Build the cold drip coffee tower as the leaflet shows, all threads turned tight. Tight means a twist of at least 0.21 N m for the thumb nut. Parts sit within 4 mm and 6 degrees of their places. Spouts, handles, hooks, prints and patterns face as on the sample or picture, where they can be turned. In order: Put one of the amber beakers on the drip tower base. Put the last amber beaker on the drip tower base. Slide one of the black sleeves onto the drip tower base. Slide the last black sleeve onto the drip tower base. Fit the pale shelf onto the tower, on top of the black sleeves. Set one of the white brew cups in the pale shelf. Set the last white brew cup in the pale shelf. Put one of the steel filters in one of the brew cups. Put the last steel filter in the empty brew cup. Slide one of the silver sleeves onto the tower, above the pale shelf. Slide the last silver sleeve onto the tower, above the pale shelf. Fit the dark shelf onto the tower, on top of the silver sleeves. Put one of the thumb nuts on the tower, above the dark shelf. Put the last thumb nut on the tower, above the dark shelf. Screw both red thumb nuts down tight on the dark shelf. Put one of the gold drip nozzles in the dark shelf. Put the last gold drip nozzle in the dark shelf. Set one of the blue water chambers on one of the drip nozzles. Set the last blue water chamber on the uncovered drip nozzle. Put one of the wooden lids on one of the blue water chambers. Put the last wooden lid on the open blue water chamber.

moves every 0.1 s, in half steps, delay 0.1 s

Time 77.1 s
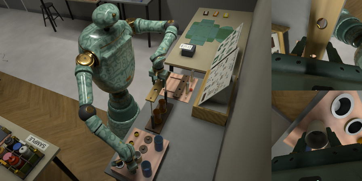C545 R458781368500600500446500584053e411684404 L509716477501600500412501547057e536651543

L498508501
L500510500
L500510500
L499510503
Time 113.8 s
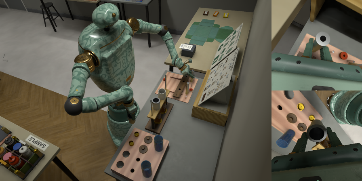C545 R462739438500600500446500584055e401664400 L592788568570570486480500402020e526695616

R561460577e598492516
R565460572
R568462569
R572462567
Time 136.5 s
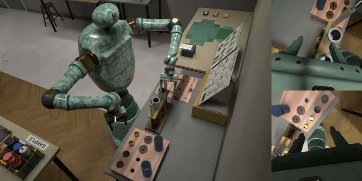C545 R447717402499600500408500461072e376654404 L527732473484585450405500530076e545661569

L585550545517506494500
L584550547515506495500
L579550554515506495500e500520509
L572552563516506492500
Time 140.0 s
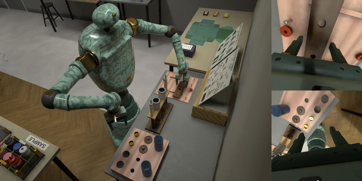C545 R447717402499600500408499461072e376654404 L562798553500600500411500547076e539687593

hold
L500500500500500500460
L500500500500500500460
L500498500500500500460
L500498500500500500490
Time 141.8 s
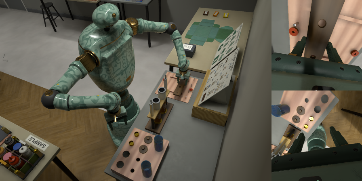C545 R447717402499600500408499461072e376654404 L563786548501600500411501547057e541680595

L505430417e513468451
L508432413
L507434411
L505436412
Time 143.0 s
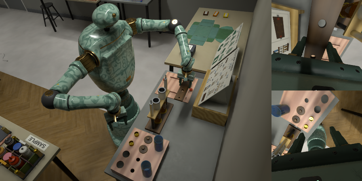C545 R447717402499600500408499461072e376654404 L555741496500600500412500547057e543657561

L418440465
L412440468
L412442468
L413442470
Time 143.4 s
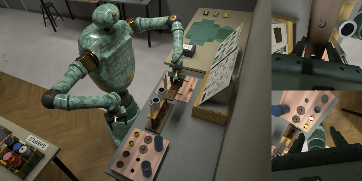C545 R447717402499600500408499461072e376654404 L537728487500600500412500547057e540647555

L412444468e470450457
L412448468500498500500
L421462472
L435480477
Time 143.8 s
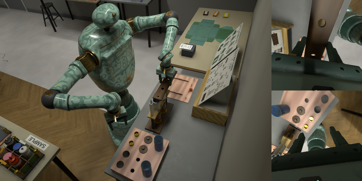C545 R447717402499600500408499461072e376654404 L515715480501600500411500546057e532635544

L462502486
L484516495
L496514500
hold
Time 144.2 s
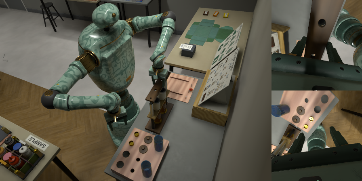C545 R447717402499600500408499461072e376654404 L508716477500600500411500546057e531635541

hold
hold
L501500502
L501502502
L501504502499500498500
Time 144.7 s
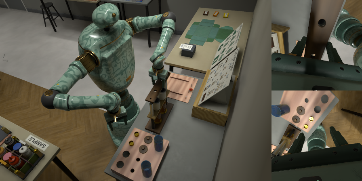C545 R447717402499600500408499461072e376654404 L508716477500600500411500546057e531636541

L501506502
L500508500
L500508500
L499508503
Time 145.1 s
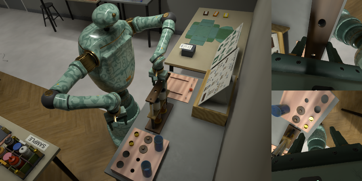C545 R447717402499600500408499461072e376654404 L508718477501600500411501546057e531636540

L499508503
L500506500
L500502500
hold
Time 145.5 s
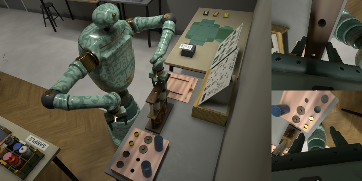C545 R447717402499600500408499461072e376654404 L508720477501600500411501546057e531638540

hold
L498512501
L498526501
L498526501
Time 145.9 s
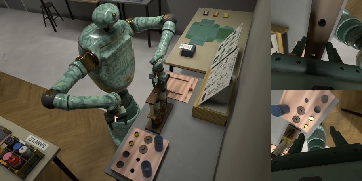C545 R447717402499600500408499461072e376654404 L508722477501600500411501546057e531638540

L499518503
L499510503
L499504503502500499500
hold
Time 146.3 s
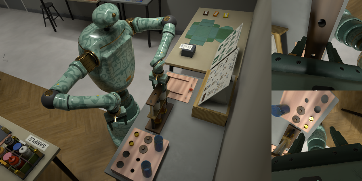C545 R447717402499600500408500461072e376654404 L508725477501600500411501546057e532641539

hold
L500502500
L500500500500500500517
L500498500
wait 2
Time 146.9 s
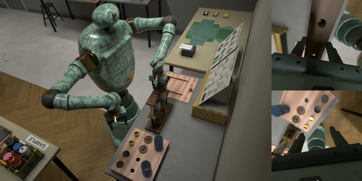C545 R447717402499600500408499461072e376654404 L508725477501600500411501546057e531641539

L498498501
hold
L500496500
L500484500
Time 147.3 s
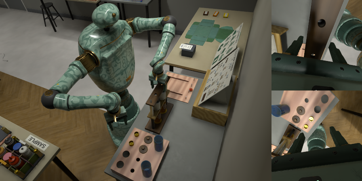C545 R447717402499600500408499461072e376654404 L508725477501600500411501546074e531641539

L504470503
L519470511
L541480520500500500472
L568500533
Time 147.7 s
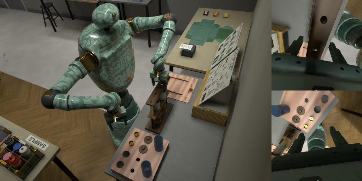C545 R447717402499600500408500461072e376654404 L511719478501600500411501546074e532638541

L589518543
L597528546e530524556
L597532546
L595532546500500500500
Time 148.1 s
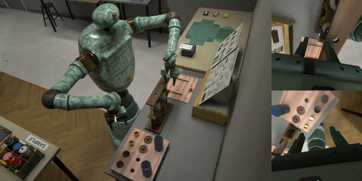C545 R447717402499600500408499461072e376654404 L531724487501600500411501546046e538642552

L593532547
L589536554
L584538561
L578538566500500500500
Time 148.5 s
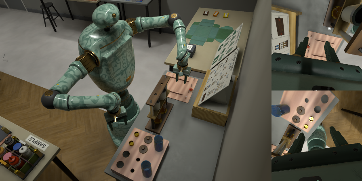C545 R447717402499600500408500461072e376654404 L551731498500600500411500546046e543649564

L572538571e508526552
L566540579e505522558
L560540584e504526556
L552546586e500528558
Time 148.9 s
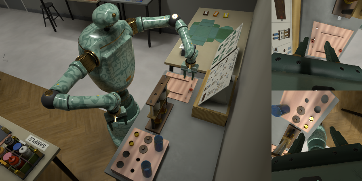C545 R447717402499600500408500461072e376654404 L566740515500600500411500546046e545656576

L547548584
L539560577
L533570566
L527584554
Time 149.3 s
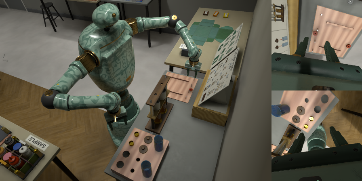C545 R447717402499600500408500461072e376654404 L577755534500600500411500546046e545666589

L521594541500500500500
L513602525e493560477
L504606512e490564462
L500606504e485572456
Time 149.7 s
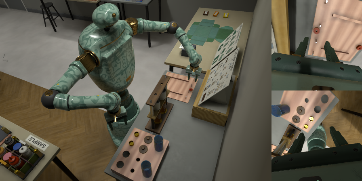C545 R447717402499600500408499461072e376654404 L581774540499600500411499546046e543676587

L500600500
L498576496
L498548496
L498522496
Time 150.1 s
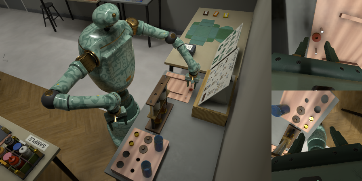C545 R447717402499600500408499461072e376654404 L580793541499600500411499546046e539691578

hold
hold
hold
L502514499
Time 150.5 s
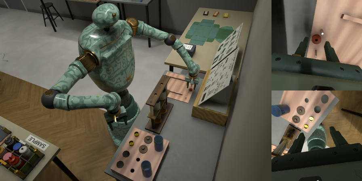C545 R447717402499600500408499461072e376654404 L580795540499600500411500546046e538694576

L502528499
L500530500
L500524500
hold
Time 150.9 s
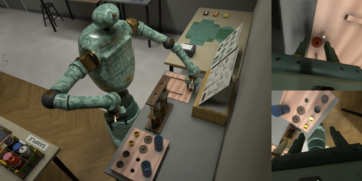C545 R447717402499600500408499461072e376654404 L581801540499600500411499546046e534700571

hold
hold
L500500500499500498460
L500500500499500498460
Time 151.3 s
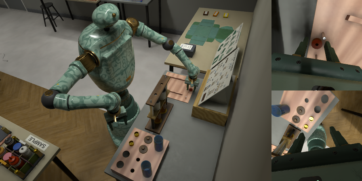C545 R447717402499600500408499461072e376654404 L581802540500600500411500546046e534700570

L501500502500500500460
L500500500500500500490
L498500501500500500490
L498500501500500500490
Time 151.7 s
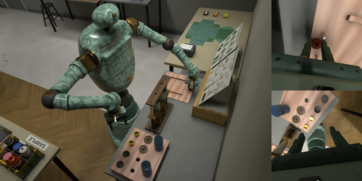C545 R447717402499600500408499461072e376654404 L581802540500600500411500546027e534700571

hold
hold
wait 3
L499482498
L497464495501502502500
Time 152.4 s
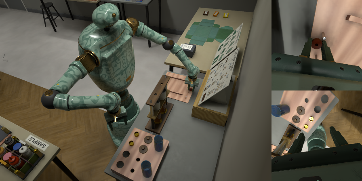C545 R447717402499600500408499461072e376654404 L580801540500600500411500546027e534700571

L490442480501504502500e530444525
L479428463500504500500e531432522
L469422446500506500500e525434510
L464424433501508502500e518442491
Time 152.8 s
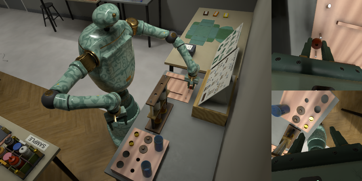C545 R447717402499600500408499461072e376654404 L578788534500600500412500548027e540689576

L461428426501510502500
L459430422501510502500
L459432422500512500500
L459434422500512500500
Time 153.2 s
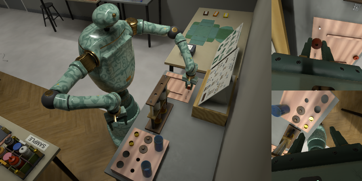C545 R447717402499600500408499461072e376654404 L569772518500600500416500555027e543678573

L458434420500510500500
L458434420498510501500e497460450
L455434424498512501500
L451434428501512502500
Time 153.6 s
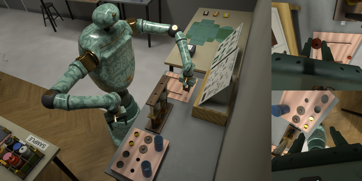C545 R447717402499600500408499461072e376654404 L560758501500600500421500562027e543669564

L447434430501512502500
L444436432500510500500
L436436436500510500500
L432436440500512500500e480458452
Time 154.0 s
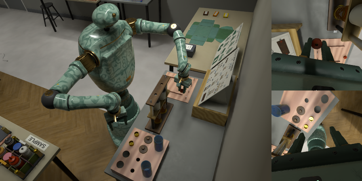C545 R447717402499600500408499461072e376654404 L548744486500600500427500568027e541662553

L428438445500512500500e477454454
L425440448500510500500
L424440451498510501500
L424440451499512503500
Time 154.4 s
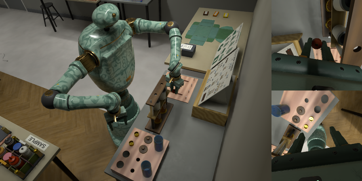C545 R447717402499600500408499461072e376654404 L529728472500600500434500575027e535650540

L424440451501512502500
L422440452500510500500
L421440450500510500500
L421444450500512500500
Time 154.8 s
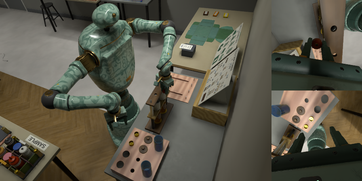C545 R447717402499600500408499461072e376654404 L514717463500600500440500580027e528645533

L422454452500510500500e445472452
L426468454498506501500
L439498463498504501500
L455524473500504500500
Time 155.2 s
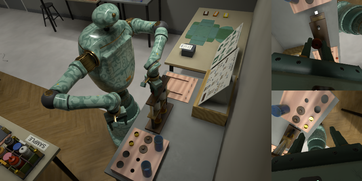C545 R447717402499600500408499461072e376654404 L496709451500600500445500584027e515641520

L478536487
L494536496
L500522500
hold
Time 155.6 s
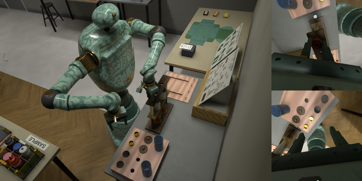C545 R447717402499600500408499461072e376654404 L493716449500600501446499584027e513645517

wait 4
L499498503
hold
hold
hold
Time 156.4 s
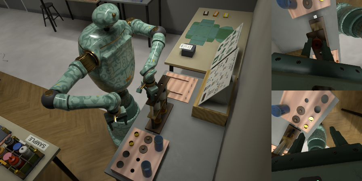C545 R447717402499600500408499461072e376654404 L494716449500600501446500584027e513645517

L501500502
L501502502
L501506502
L501508502
L500508500
L500510500
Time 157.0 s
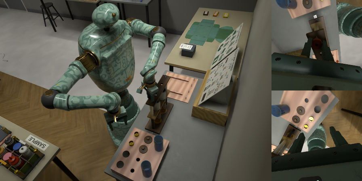C545 R447717402499600500408499461072e376654404 L494718450500600501446499584027e513646517

L498510501
L499512503
L501514502
L501510502
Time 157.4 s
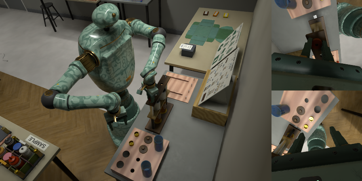C545 R447717402499600500408499461072e376654404 L494720450500600501446500584027e513648517

L501510502499500498500
L501510502
L501510502
hold
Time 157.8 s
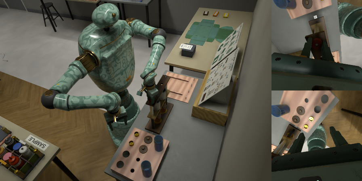C545 R447717402499600500408500461072e376654404 L494722449501600500446500584027e513649517

hold
L501502502
L498500501500500500519
L498498501
hold
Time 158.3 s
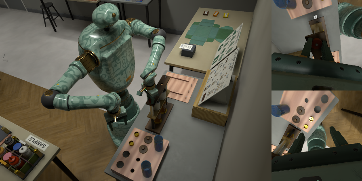C545 R447717402499600500408499461072e376654404 L494722449501600500446500584031e513649517

hold
L499496503
L501482502
R502498504500500500474 L501464502
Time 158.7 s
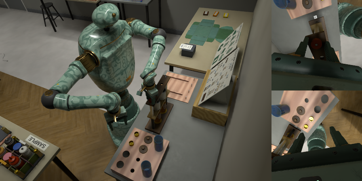C545 R447717402499600500408499461072e376654404 L493722450501600500446500584046e513649517

R511498513500496500500 L504440504500498500500
R523496524500492500500 L510422511501496502500e502446517
R542492544500484500500 L523426524501494502500e513448527
R559490560500474500500 L534442537500494500500e529460539
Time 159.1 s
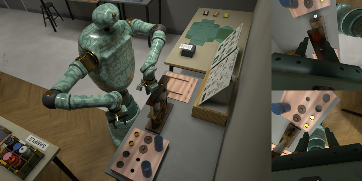C545 R451716406499600500410499457046e382651403 L495708451500600500444500583046e515638521

R568488569500468500500 L550466551500494500500e541470551
R567488571499466498500 L563490563500492500500
R566488570501464497500 L566512570501490502500
R566490570502464499500 L570524572503488501500
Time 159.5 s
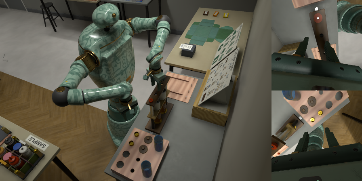C545 R465714420499600499423499437046e399646401 L507702463500600499440501580046e526634534

R566490570500464500500 L573532575502488499500
R569490571499464498500 L572534576500488500500
R569492571502464499500 L570534577500486500500e539510574
R565494568502466499500 L568534578502486499500
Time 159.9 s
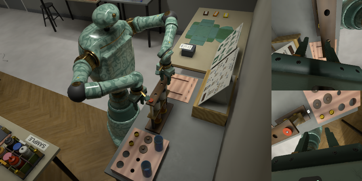C545 R480712436499600499443499418046e420642405 L523709479500600499432500574046e536637551

R561502563501470497500 L561536581502488499500
R555510555501476497500 L551536589500488500500
R534518537502486499500 L538534593500486500500
R513522518500494500500 L527534598502486499500
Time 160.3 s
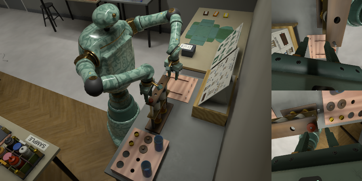C545 R493713448500600500461499408046e435642410 L536717498500600499425501566046e542641569

R502514504 L512532599502488499500
L500530603500488500500
L492530605500486500500
R498500501 L487530603503486501500
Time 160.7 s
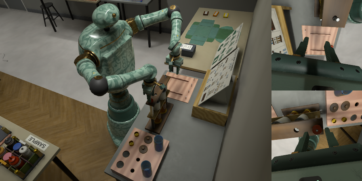C545 R494716449499600500463499407046e436643411 L538724517501600499420501560046e543644585

L482528603503488501500
L480528604502488499500e472538606
Re502502499 L480530604500486500500e462552611
L482530603501486502500e448550611
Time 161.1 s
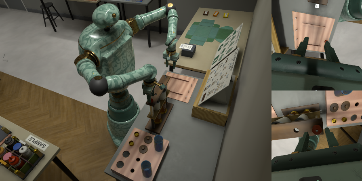C545 R494716449500600500463500407046e436644411 L535730540501600500414501551046e539650608

L482532603503488501500e437544603
L481540601503488501500e429544594
L485550590502486499500
L487562581502486499500
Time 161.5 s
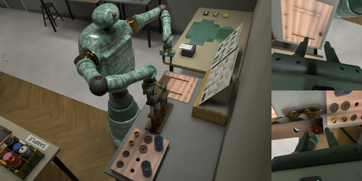C545 R494716450500600500462499407046e436644410 L531740565500600500409500541046e521663635

L488572566500488500500
L491582549500488500500
L493592530502488499500
L497600517502488499500e531522469
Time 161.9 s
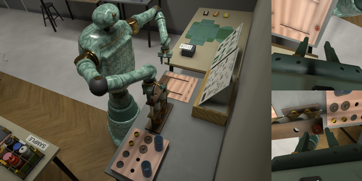C545 R494716450500600500462499407046e436644410 L529757578500600500405500532046e518666638

L499604507500490500500e537536462
L496606502498492501500e538546452
L500604500499492498500e537548448
L500596500499492498500e529550450
